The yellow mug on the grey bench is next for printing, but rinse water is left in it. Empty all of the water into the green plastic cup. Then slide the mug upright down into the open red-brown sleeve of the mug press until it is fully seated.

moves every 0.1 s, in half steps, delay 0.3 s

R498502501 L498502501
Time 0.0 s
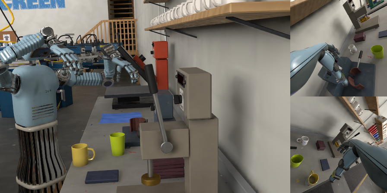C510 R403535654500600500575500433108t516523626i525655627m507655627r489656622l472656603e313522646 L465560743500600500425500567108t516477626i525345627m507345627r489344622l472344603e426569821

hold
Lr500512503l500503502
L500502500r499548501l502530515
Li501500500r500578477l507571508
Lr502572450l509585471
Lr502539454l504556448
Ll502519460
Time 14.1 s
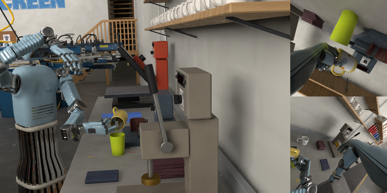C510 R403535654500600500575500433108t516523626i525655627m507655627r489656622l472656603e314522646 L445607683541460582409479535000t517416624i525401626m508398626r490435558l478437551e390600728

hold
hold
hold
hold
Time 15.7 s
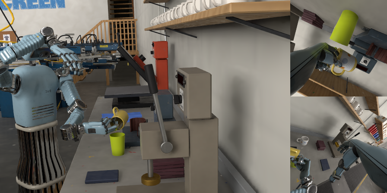C510 R403535654500600500575500433108t516523626i525655627m507655627r489656622l472656603e314522646 L445607683541460582409479535000t517416625i525401626m508398626r490435558l478437551e390600728

L494488513444500496500
L495488515441500495500
L497484518439498495500e502520520
L499482522436494494500e493526520
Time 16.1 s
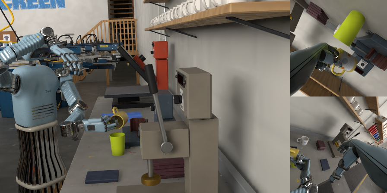C510 R403535654500600500575500433108t516523626i525655627m507655627r489656622l472656603e314522646 L444606684541478589409489539000t517416625i525401626m508398626r490435558l478437551e391600729

L506478529438488493500e495520515
L516474535441482491500e497514511
L527470542443476487500e496506505
L534470549447470485500e498500501
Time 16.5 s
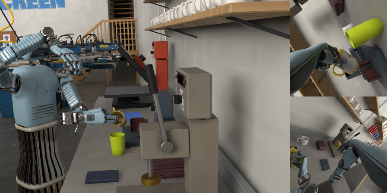C510 R403535654500600500575500433108t516523626i525655627m507655627r489656622l472656603e314522646 L444605689538522590407511536000t516416625i525401627m508398626r490435558l478437551e392605734

L540466555449466481500e503496498
L542466559451464480500e505494497
L543472560453464477500e508490498
L544478562459460473500e512486497
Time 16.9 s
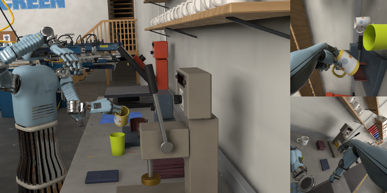C510 R403535654500600500575500433108t516523626i525655627m507655627r489656622l472656603e314522646 L450600698525558578405529508000t516415625i526401627m508398626r490435558l478437551e391608736

L547488567466456474500e516484495
L551496570470454474500e519482496
L550504568477456474500t503491496i499506497e521480497
L546506566483458475500e523476496
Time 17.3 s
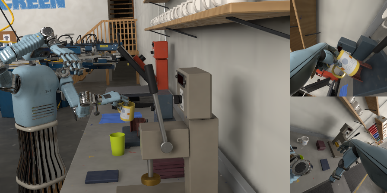C510 R403535654500600500575500433108t516523626i525655627m507655627r489656622l472656603e314522646 L459595712516579559415541467000t516415625i526400627m507399626r490435558l478437551e393606736

L540506555487464478500e523474496
L532506542491472482500e520474495
L518504522497484490500
hold
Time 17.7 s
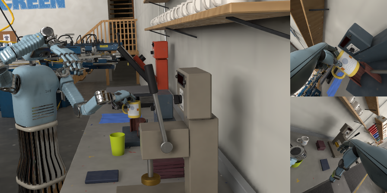C510 R403535654500600500575500433108t516523626i525655627m507655627r489656622l472656603e314522646 L470597726513587548440546435000t517415624i526400627m507399626r490435558l478437551e397603735

hold
hold
hold
hold
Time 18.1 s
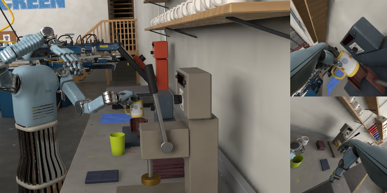C510 R403535654500600500575500433108t516523626i525655627m507655627r489656622l472656603e313522646 L473597731513587547450547427000t517415624i526399627m507399626r490435558l478437551e400599735

hold
hold
hold
hold
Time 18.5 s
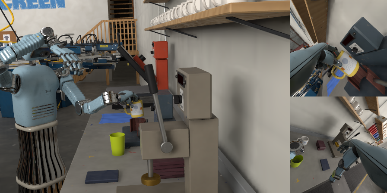C510 R403535654500600500575500433108t516523626i525655627m507655627r489656622l472656603e313522646 L473597730513587547449547428000t517415624i526399627m507399626r490435558l478437551e399599735

hold
hold
hold
hold
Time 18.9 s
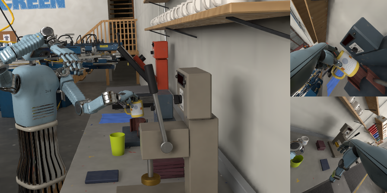C510 R403535654500600500575500433108t516523626i525655627m507655627r489656622l472656603e313522646 L473597730513587547449547428000t517415624i526399627m507399626r490435558l478437551e399599735

hold
hold
hold
hold
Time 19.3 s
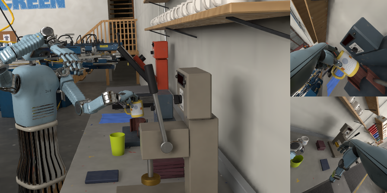C510 R403535654500600500575500433108t516523626i525655627m507655627r489656622l472656603e313522646 L473597730513587547449547428000t517415624i526399627m507399626r490435558l478437551e399599735

hold
hold
hold
L501508502505494504500e503486489
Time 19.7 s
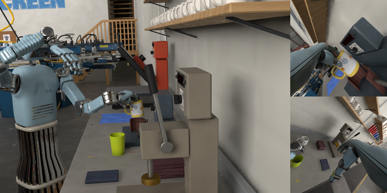C510 R403535654500600500575500433108t516523626i525655627m507655627r489656622l472656603e313522646 L473597730513587547449547428000t517415624i526399627m507399626r490435558l478437551e399599735

L504518502510488508500e502472480
L504530502509488511500e504470479
L503536501508490509500e504472484
L501544502506494506500e502484492
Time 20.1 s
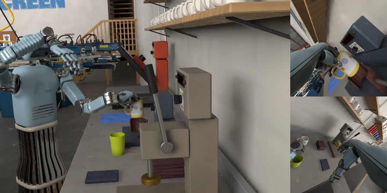C510 R403535654500600500575500433108t516523626i525655627m507655627r489656622l472656603e314522646 L473599731510586549451547427000t517415624i526399627m507399626r490435558l478437551e400598734

L499548503
L499552503
L500550504
L501544506
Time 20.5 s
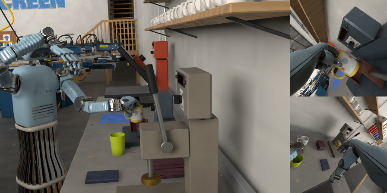C510 R403535654500600500575500433108t516523626i525655627m507655627r489656622l472656603e314522646 L474607732501584554453548426000t517415624i526400627m507399626r490435558l478437551e400593731

L501540506
L501536506
L501534506
L500530504
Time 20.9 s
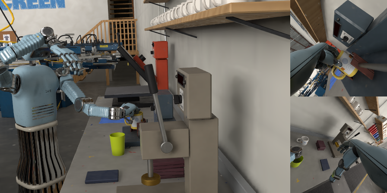C510 R403535654500600500575500433108t516523626i525655627m507655627r489656622l472656603e314522646 L474618733501584554452548426000t517415624i526400627m507399626r490435558l478437551e400595732

L499522503t501492497i498508497m499507497
L501514502
L500510500
hold
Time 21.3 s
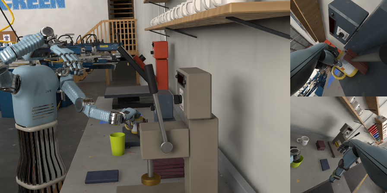C510 R403535654500600500575500433108t516523626i525655627m507655627r489656622l472656603e314522646 L474625734501584554452548426000t517415624i526400627m507399626r490435558l478437551e401596733

hold
hold
L501506502t501494498i499506498m499505498
Lt500498499i500502499m500502499
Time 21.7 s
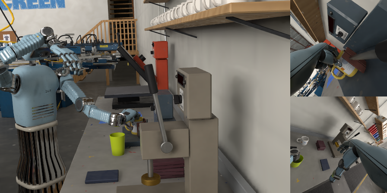C510 R403535654500600500575500433108t516523626i525655627m507655627r489656622l472656603e314522646 L474626734502584554452548426000t517415625i525400627m507399626r490435558l478437551e401595733

Lt500501500i500499500m500499500
Lt500502500i500497500m500497500
Lt500505501i500496500m500496500
Lt500514503i500488500m500488500r500501506l501502504
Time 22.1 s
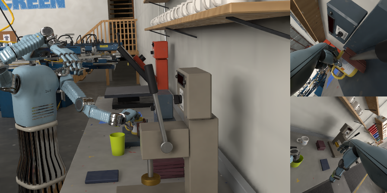C510 R403535654500600500575500433108t516523626i525655627m507655627r489656622l472656603e314522646 L474626734502584554452548426001t516415625i525399627m507398626r490435558l478437551e401595733

Lt500521501i500489500m500488501r500501505l501501504
Lt500512501i500495500m500495501r500501509l501501507
Ll501500504
Lr500499505
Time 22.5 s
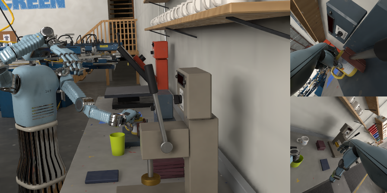C510 R403535654500600500575500433108t516523626i525655627m507655627r489656622l472656603e314522646 L474627734501584554452548426019t516425626i525389627m507389626r491436561l478439553e401595733

Lt500500499m500501500r500500503l501500502
Lt500499498r500500503l501500502
L500498500l501500502
L499480498r500500502l501500502
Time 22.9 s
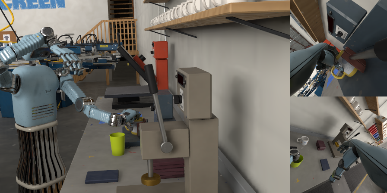C510 R403535654500600500575500433108t516523626i525655627m507655627r489656622l472656603e314522646 L474627734501584554452548426031t516435628i525387627m507387627r491437568l479439559e401595733

L499462498l501500502
L496448498
L491440496
L479432492
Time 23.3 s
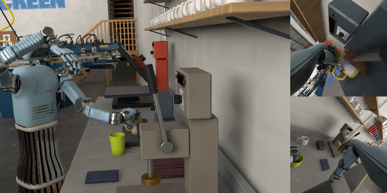C510 R403535654500600500575500433108t516523626i525655627m507655627r489656622l472656603e314522646 L474623734502584554452548426031t516435627i525387627m507387627r491437571l479439562e401596733

L464426487500498500500e474500480
L448424480e460494468
L442424477e455488464
L450438479e463484469
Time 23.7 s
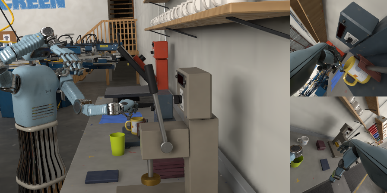C510 R403535654500600500575500433108t516523626i525655627m507655627r489656622l472656603e314522646 L471609733502584554452548426031t516435627i525387627m507387627r491437572l480439562e398598733

L463456485e474484476
L481478492
hold
L500502500
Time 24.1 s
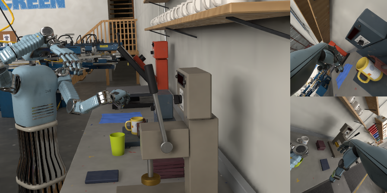C510 R403535654500600500575500433108t516523626i525655627m507655627r489656622l472656603e314522646 L460594728501585553453547426031t516435627i525387627m507387627r491437572l480439562e389596726

hold
hold
hold
hold
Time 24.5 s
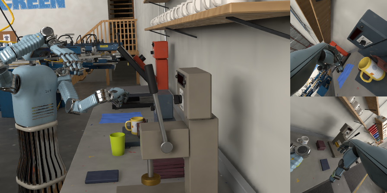C510 R403535654500600500575500433108t516523626i525655627m507655627r489656622l472656603e314522646 L458592727501584554453548426031t516435627i525387627m507387627r491437572l480439562e388595724

hold
hold
hold
hold
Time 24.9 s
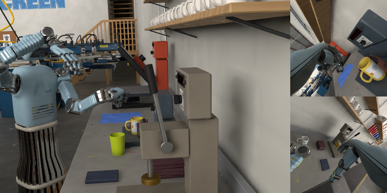C510 R403535654500600500575500433108t516523626i525655627m507655627r489656622l472656603e314522646 L458592727501584554453548426031t516435627i525387627m507387627r491437572l480439562e388595724

hold
hold
hold
hold
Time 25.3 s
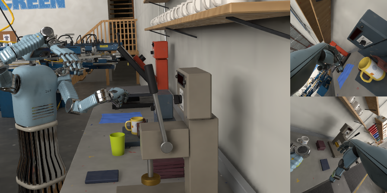C510 R403535654500600500575500433108t516523626i525655627m507655627r489656622l472656603e314522646 L458592727501584554453548426031t516435627i525387627m507387627r491437572l480439562e388595724

hold
hold
hold
hold
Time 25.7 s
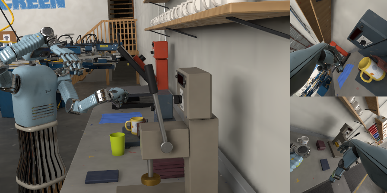C510 R403535654500600500575500433108t516523626i525655627m507655627r489656622l472656603e314522646 L458592727501584554453548426031t516435627i525387627m507387627r491437572l480439562e388595724

done
